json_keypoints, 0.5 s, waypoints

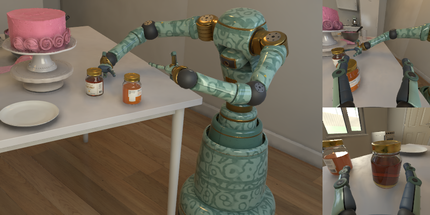R 546 -299 826, 72 69 0, 69 -72 0, 83, tips 0 -49 97, 0 50 96. L 460 -44 930, -30 -96 0, -96 30 0, 83, tips 0 50 97, 0 -50 97. Camera 1499 995 1438, -64 -64 -42, -72 69 5
{"right": {"points": [459.0, -381.3, 826.5, 510.4, -261.2, 826.0, 581.5, -336.0, 825.9], "thumb": [0.0, -49.5, 96.5], "index": [0.0, 49.9, 96.2]}, "left": {"points": [495.0, 70.2, 930.4, 410.3, -29.2, 930.3, 508.9, -59.7, 930.1], "thumb": [0.0, 49.5, 96.7], "index": [0.0, -49.6, 96.7]}}

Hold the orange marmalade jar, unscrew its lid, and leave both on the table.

{"right": {"points": [457.0, -320.8, 823.2, 456.5, -190.2, 822.9, 551.4, -230.5, 822.4], "index": [0.0, 49.6, 96.3]}, "left": {"points": [495.5, 70.5, 896.5, 410.8, -29.0, 896.4, 509.5, -59.4, 896.1], "thumb": [0.0, 50.3, 96.1], "index": [0.0, -49.5, 96.7]}}
